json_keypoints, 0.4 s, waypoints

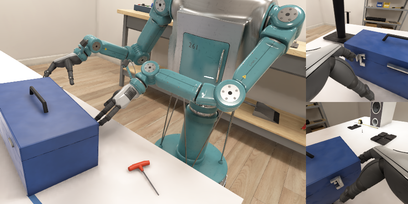R 546 -426 154, 55 44 -71, 54 -84 -10, 96, tips 15 -12 123, 21 106 124, 4 106 125. L 548 -146 138, 39 -57 -72, -82 -57 1, 96, tips 15 12 123, 21 -106 124, 4 -106 125. Camera 978 353 529, -74 -50 -45, -61 78 13
{"right": {"points": [479.9, -478.2, 238.7, 514.8, -377.1, 159.2, 577.4, -474.1, 147.9], "thumb": [15.0, -12.0, 123.1], "index": [21.2, 105.9, 124.1], "middle": [4.0, 106.3, 125.3]}, "left": {"points": [501.3, -77.3, 224.7, 500.8, -179.1, 138.7, 596.1, -113.0, 138.1], "thumb": [15.2, 12.0, 123.1], "index": [20.9, -106.4, 123.9], "middle": [4.1, -106.2, 125.3]}}

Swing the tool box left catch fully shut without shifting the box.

{"right": {"points": [481.2, -467.8, 238.5, 516.1, -366.5, 159.1, 578.7, -463.5, 147.7], "index": [21.2, 105.6, 124.3]}, "left": {"points": [499.0, -92.1, 226.9, 498.6, -192.8, 139.6, 594.1, -127.0, 140.2], "thumb": [15.1, 11.9, 123.1], "index": [22.5, -105.7, 124.4], "middle": [4.1, -106.1, 125.3]}}
